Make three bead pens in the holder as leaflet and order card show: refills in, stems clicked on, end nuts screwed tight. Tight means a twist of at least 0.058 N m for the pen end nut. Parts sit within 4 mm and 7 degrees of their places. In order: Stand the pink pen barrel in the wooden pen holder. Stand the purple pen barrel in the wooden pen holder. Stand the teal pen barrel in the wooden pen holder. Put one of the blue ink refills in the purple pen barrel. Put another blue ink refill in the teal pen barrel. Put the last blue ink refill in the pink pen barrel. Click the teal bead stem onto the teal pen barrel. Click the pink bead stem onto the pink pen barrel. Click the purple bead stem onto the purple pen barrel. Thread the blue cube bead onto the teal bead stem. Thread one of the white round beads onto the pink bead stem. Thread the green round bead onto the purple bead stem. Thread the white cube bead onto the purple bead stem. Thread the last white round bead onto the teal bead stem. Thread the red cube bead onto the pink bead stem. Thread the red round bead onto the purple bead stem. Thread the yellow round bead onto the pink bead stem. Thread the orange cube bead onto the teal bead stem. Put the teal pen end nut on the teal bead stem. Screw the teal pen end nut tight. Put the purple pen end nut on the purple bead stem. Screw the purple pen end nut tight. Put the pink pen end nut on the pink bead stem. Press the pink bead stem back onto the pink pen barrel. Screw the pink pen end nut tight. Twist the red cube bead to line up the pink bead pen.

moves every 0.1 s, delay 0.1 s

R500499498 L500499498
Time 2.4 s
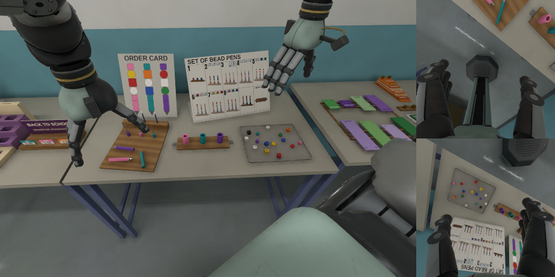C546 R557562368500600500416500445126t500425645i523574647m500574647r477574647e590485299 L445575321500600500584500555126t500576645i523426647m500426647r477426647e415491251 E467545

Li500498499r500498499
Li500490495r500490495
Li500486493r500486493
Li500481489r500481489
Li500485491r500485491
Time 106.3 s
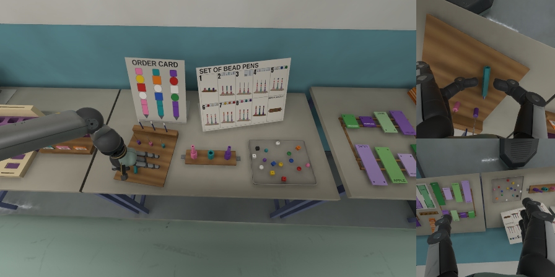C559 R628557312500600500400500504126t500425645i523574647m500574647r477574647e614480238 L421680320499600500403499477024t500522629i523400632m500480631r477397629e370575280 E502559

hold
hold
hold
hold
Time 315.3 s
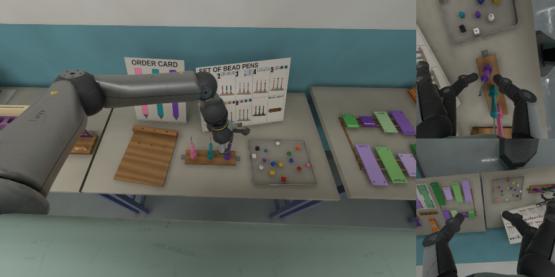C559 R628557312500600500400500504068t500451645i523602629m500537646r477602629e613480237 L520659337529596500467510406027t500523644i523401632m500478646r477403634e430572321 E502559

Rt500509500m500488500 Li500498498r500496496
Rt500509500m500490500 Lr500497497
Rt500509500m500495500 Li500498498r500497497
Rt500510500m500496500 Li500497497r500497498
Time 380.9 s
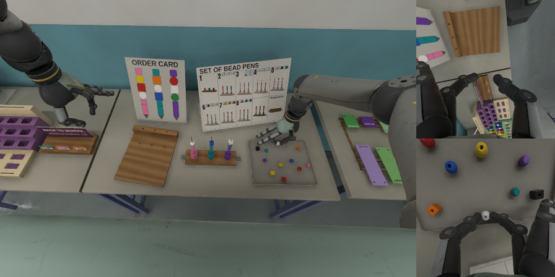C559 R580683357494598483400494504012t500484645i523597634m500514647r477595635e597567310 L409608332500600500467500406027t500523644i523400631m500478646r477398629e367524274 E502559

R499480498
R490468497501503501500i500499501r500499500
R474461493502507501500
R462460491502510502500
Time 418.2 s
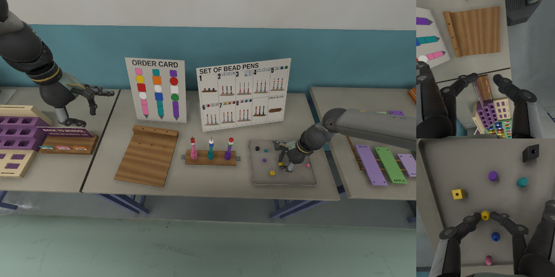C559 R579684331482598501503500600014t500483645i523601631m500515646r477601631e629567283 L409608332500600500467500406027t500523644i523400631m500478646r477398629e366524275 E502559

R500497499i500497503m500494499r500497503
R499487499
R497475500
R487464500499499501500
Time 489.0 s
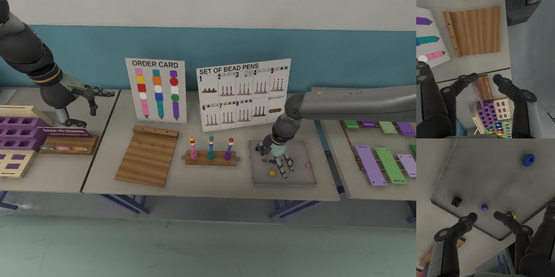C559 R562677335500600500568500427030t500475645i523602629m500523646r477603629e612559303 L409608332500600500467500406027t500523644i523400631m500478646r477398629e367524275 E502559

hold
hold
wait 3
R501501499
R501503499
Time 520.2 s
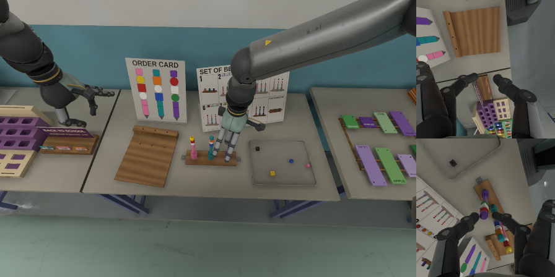C559 R520641337500600500468500405023t500479645i523600631m500520646r477601631e577523316 L409608332500600500467500406027t500523644i523400631m500478646r477398629e367524275 E502559

R502500499501445501500e500504501
R502500499501445501500e499500500
R501499499500446501500e498503501
R500499499500446500500i500504496
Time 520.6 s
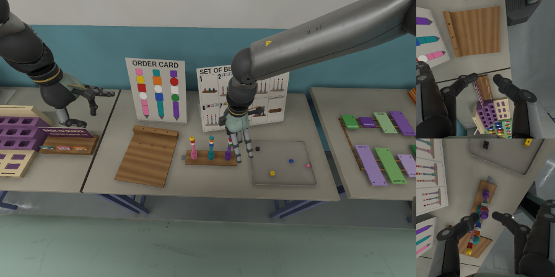C559 R521642337500600500539500408023t500479645i523600632m500520646r477601631e577523315 L409608332500600500467500406027t500523644i523400631m500478646r477398629e367524275 E502559

R501499499501445501500e498503501
R501499499501446501500
R502500499500446501500e500504501
R501499500500445501500
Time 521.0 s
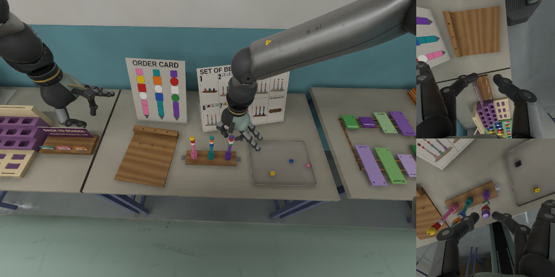C559 R521641338500600500594500466023t500479645i523600632m500520646r477601631e577523315 L409608332500600500467500406027t500523644i523400631m500478646r477398629e367524275 E502559

R501499500500446501500e499503501
R500499499501445501500e498503501
R501500499501446501500e499504501
R501499499500447501500
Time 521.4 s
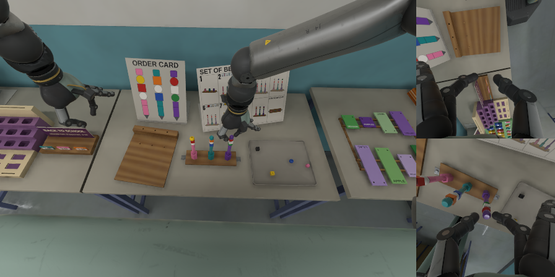C559 R521641338500600500584500555023t500479645i523600631m500520646r477601631e577523316 L409608332500600500467500406027t500523644i523400631m500478646r477398629e367524275 E502559

R501499499500455501500
R500499499501466500500
R500499499500480500500
R501499499
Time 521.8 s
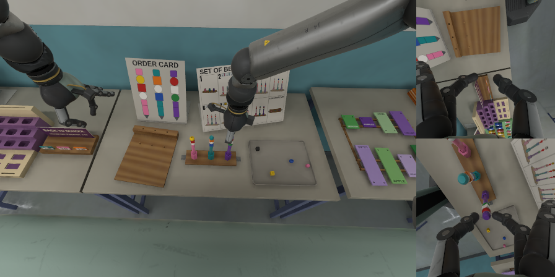C559 R520641338500600500530500595023t500479645i523600631m500520646r477601631e575521315 L409608332500600500467500406027t500523644i523400631m500478646r477398629e367524275 E502559

hold
hold
R502499500t500504500i500503498m500497500r500502498
R502498501t500506500m500495500
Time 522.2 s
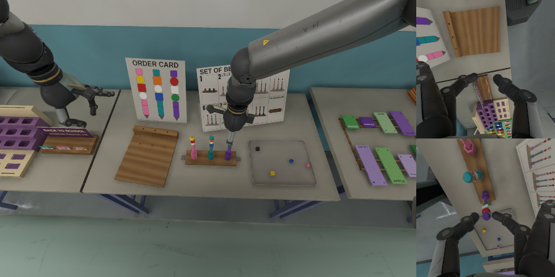C559 R521641338500600500525500597023t500479645i523600631m500520646r477601631e575521315 L409608332500600500467500406027t500523644i523400631m500478646r477398629e367524275 E502559

hold
Rt500506500m500495500r500502498
R501500499501504500500m500495500
R501500499501509500500t500503499i500499501m500496499r500501499
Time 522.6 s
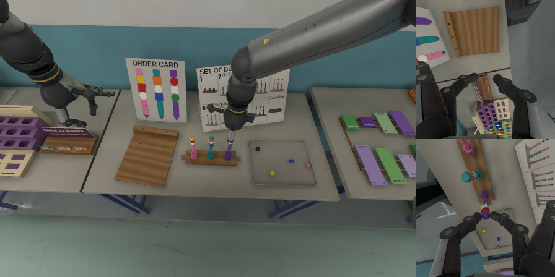C559 R521641338500600500525500597013t500484645i523602629m500515647r477600631e575520315 L409608332500600500467500406027t500523644i523400631m500478646r477398629e367524275 E502559

R502500498500517500500i500495504m500495498r500499501
R502500498500526500500i500494505r500498502
R501500498500538500500i500494505m500496498r500498502
R502500498500548500500i500494505
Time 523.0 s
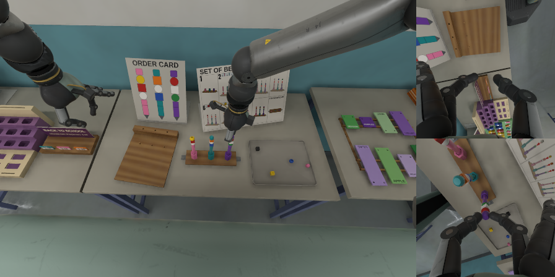C559 R521641338500600500543500590012t500485645i523600632m500514647r477599633e577522315 L409608332500600500467500406027t500523644i523400631m500478646r477398629e367524275 E502559

R502500498500554499500
R501500498499555499500
R501500498500554500500i500499500r500499500e505514502
R501500498500553499500
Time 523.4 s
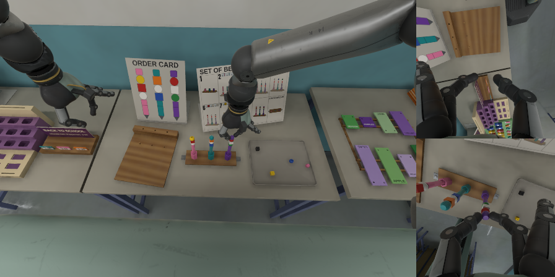C559 R521641338500600500593500538012t500485645i523593637m500514646r477596635e581529316 L409608332500600500467500406027t500523644i523400631m500478646r477398629e367524275 E502559

R501500497500546499500
R501500497500535500500i500499501
R501500498500519500500
R502500499
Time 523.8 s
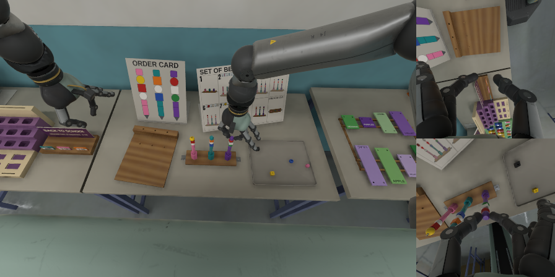C559 R521641338500600500594500467012t500485645i523593637m500514646r477592638e584534316 L409609332500600500467500406027t500523644i523400631m500478646r477398629e367524275 E502559

hold
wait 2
Rt500506497m500492497
Rt500510495i500498501m500486494r500503498
R501500499500507500500t500512495i500496502m500482493r500501499
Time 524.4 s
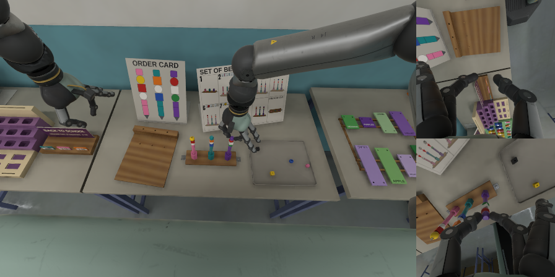C559 R521641338500600500590500457011t500485645i523591638m500514646r477591638e584534316 L409609332500600500467500406027t500523644i523400631m500478646r477398629e367524275 E502559

R501500499500519500500i500494503m500482492r500499500
R501501499500527500500i500493504r500498501
R501501499500529500500i500493504r500494504e499507501
R501501499500530499500i500493503r500493504
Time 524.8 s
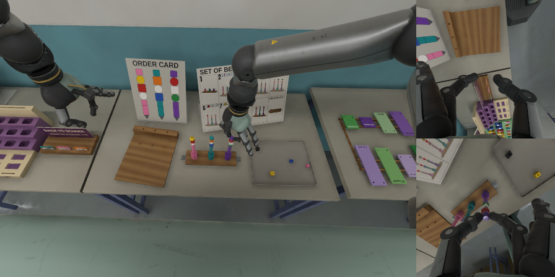C559 R521641338500600500581500441010t500486644i523586641m500513646r477590639e585536316 L409609332500600500467500406027t500523644i523400631m500478646r477398629e367524275 E502559

R501501498500530499500
R500501498500530500500
R501501498500529500500i500499501m500483493r500496502
R501501499500523500500
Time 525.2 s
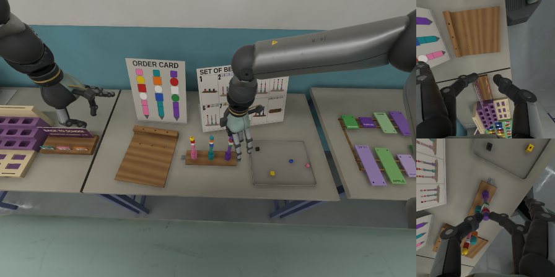C559 R521642338500600500546500411010t500486644i523578644m500513646r477584643e586539317 L409609332500600500467500406027t500523644i523400631m500478646r477398629e367524275 E502559

R501501499500511500500
hold
R501501498500500500500r500498501
hold
hold
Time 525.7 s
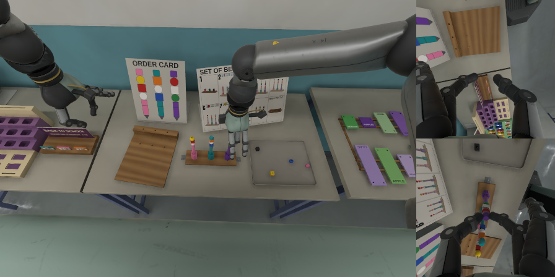C559 R521642338500600500521500402010t500486644i523578645m500513646r477580645e586540317 L409609332500600500467500406027t500523644i523400631m500478646r477398629e367524275 E502559

R502501498500504500500
R502501497500508500500
R502501497500510500500
R501501498500510500500
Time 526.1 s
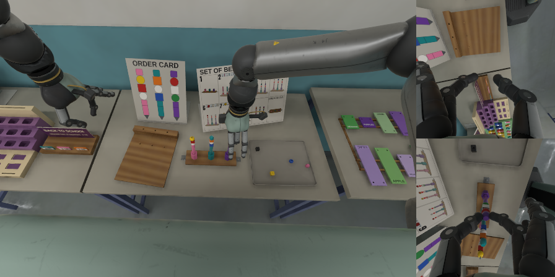C559 R521642338500600500513500401010t500486644i523578645m500513646r477579645e587541317 L409609332500600500467500406027t500523644i523400631m500478646r477398629e367524275 E502559

R501501499500510500500
R501501499500510500500e496499501
R501501498500510500500
R501501498500510500500
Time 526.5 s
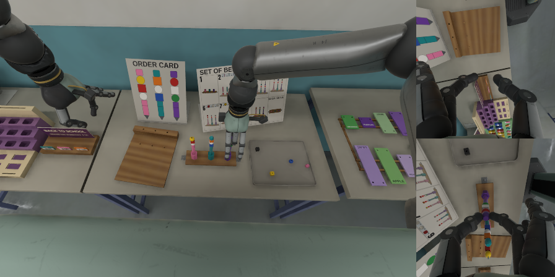C559 R521642338500600500498500400010t500486644i523578645m500513646r477579645e587542317 L409609332500600500467500406027t500523644i523400631m500478646r477398629e367525275 E502559

R501501499500510500500
R501501499500510500500e498499500
R501501498500510500500e496493500
R501501498500510500500
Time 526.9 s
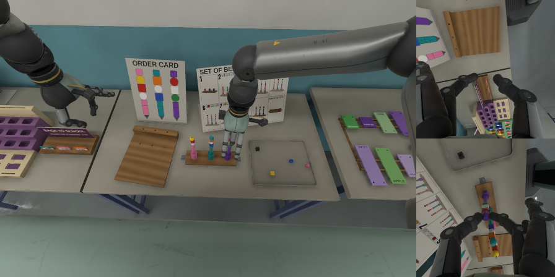C559 R521641338500600501482500402010t500486644i523578645m500513646r477579645e587540317 L409608332500600500467500406027t500523644i523400631m500478646r477398629e367524275 E502559

R501501499500510500500
R501501499500510500500
R501501499500510500500
R501501499500511500500
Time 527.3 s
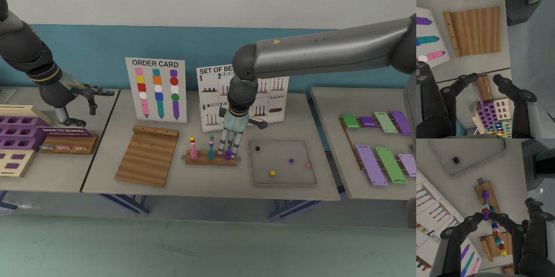C559 R521641337500600501467500406010t500486644i523578645m500513646r477579645e586539316 L409608332500600500467500406027t500523644i523400631m500478646r477398629e367524275 E502559

R501501499500511500500
R501501499500509500500
R501501499500507500500
R501501499500505500500
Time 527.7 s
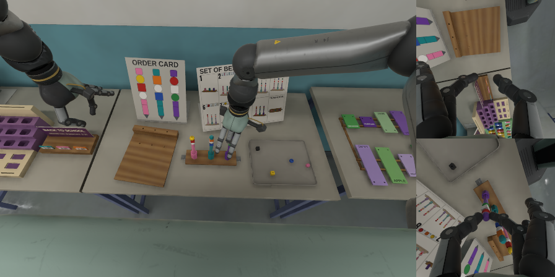C559 R521641338500600501453500412009t500486644i523578645m500513646r477579645e587540316 L409608332500600500467500406027t500523644i523400631m500478646r477398629e367524275 E502559

R501500499500503500500
R501500499500503500500
R500501499500503500500
R500501499500503500500
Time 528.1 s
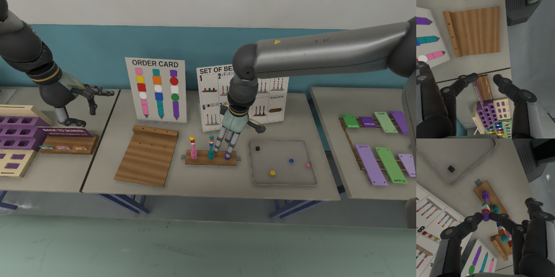C559 R521641337500600500448500414009t500486644i523578645m500513646r477579645e587541316 L409608332500600500467500406027t500523644i523400631m500478646r477398629e367524275 E502559

R501500499500503500500
R501500499500504500500
R501501499500504500500
R501501499500503500500
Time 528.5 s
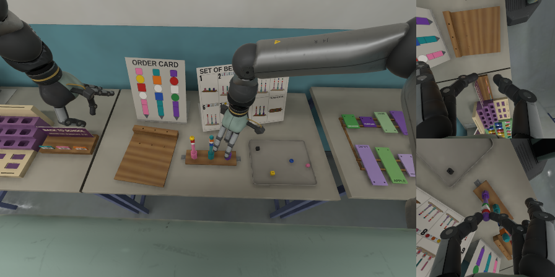C559 R521641337500600500443500417009t500486644i523578645m500513646r477579645e587541316 L409608332500600500467500406027t500523644i523400631m500478646r477398629e367524275 E502559

R501500499500503500500
R501500499500503500500e496497501
R500501499500503500500e497496501
R500501499500503500500e497497501
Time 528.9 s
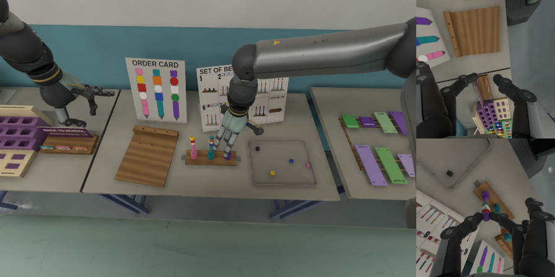C559 R521642337500600500440500420009t500486644i523578645m500513646r477579645e587542317 L409608332500600500467500406027t500523644i523400631m500478646r477398629e367525275 E502559

R501500499500503500500e499498500
R501500499500503500500e496497501
R500500499500503500500e497497501
R500500499501504500500e496498501
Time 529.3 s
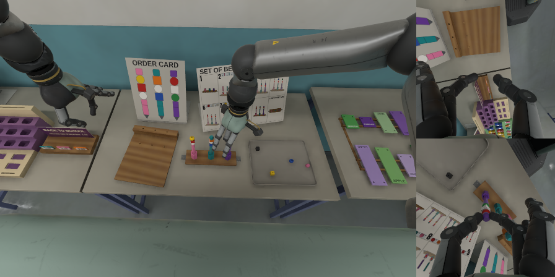C559 R521641337500600500436500423009t500486644i523578645m500513646r477579645e586540317 L409608332500600500467500406027t500523644i523400631m500478646r477398629e367524275 E502559

R501500498500507500500t500509496m500486494r500499500e500500500
R501500499500509500500t500510496m500484493
R501500499500510500500t500509497m500487495r500499500
R501500499500509500500t500510496m500485494
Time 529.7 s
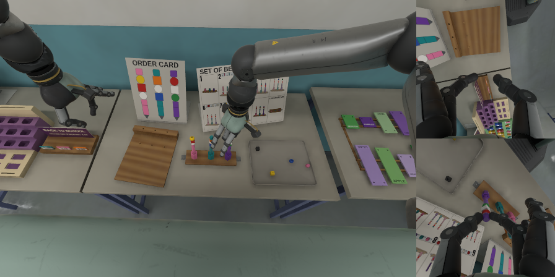C559 R521642338500600500428500431009t500486644i523578645m500513646r477578645e586539317 L409608332500600500467500406027t500523644i523400631m500478646r477398629e367524275 E502559

R501500499500506500500t500511496m500483493
hold
hold
R501500498500491500500t500509496m500485494
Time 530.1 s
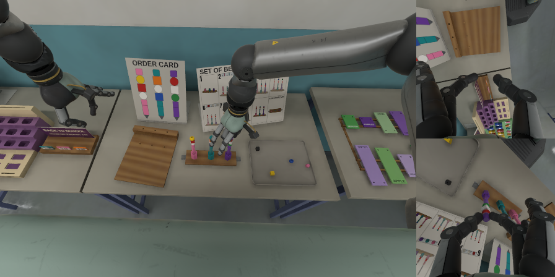C559 R521642338500600500423500437009t500486644i523578645m500513646r477577645e586540317 L409608332500600500467500406027t500523644i523400631m500478646r477398629e367524275 E502559

R502500498500483500500t500507497m500489496
R501500499500481501500t500505498m500492497
R501499499500484501500t500504499m500494498r500501500
R501499499500491500500t500503499i500503499m500495499r500503499
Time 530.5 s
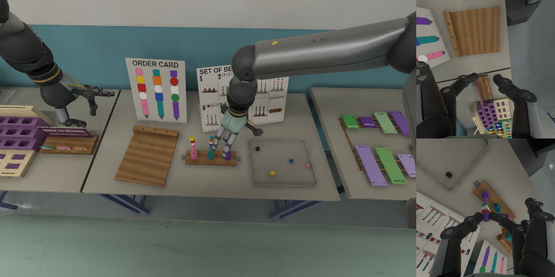C559 R521642337500600500439500421010t500486644i523578645m500513646r477577645e586539317 L409608332500600500467500406027t500523644i523400631m500478646r477398629e367524275 E502559

R501500499500497500500i500505497m500496499r500505497
Rt500502499i500507496r500507496
Ri500507496m500497499r500508496
Rr500505498
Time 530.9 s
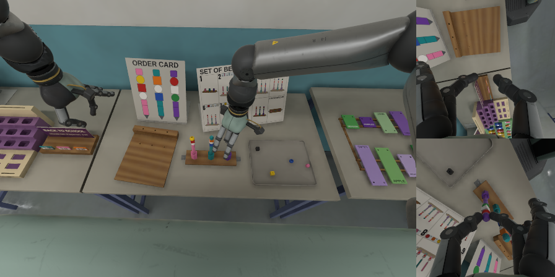C559 R521642337500600500444500417011t500485645i523583642m500514646r477584642e586539317 L409608332500600500467500406027t500523644i523400631m500478646r477398629e367524275 E502559

R501499499501499500500t500501500i500499501m500499500r500498501
R501499499501497500500t500500501i500495503m500501500r500494503
R501500499500494500500t500499500
R501500499500491500500m500501500
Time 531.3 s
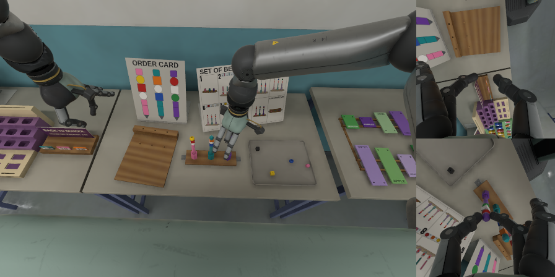C559 R521642337500600501446500416013t500484645i523583643m500515646r477583643e586538316 L409608332500600500467500406027t500523644i523400631m500478646r477398629e367524275 E502559

R501499499500483500500t500499500m500501500e495494501
R501499499500475501500t500497500m500503500
R501499499500464501500t500495500i500503498m500504500r500503498
R501499498500455501500i500512493m500503500r500512493
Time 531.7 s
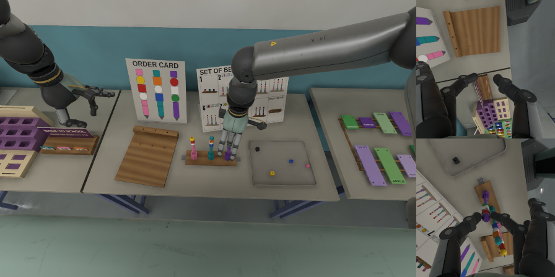C559 R521642337500600500475500403017t500483645i523582644m500517646r477582643e585537317 L409609332500600500467500406027t500523644i523400631m500478646r477398629e367524275 E502559

R500498499501451501500i500514492r500514492e494486499
R501499499501450501500t500498500i500513491m500501500r500513491
R501498499500450501500i500508494r500509493
R500498499500450501500r500504497
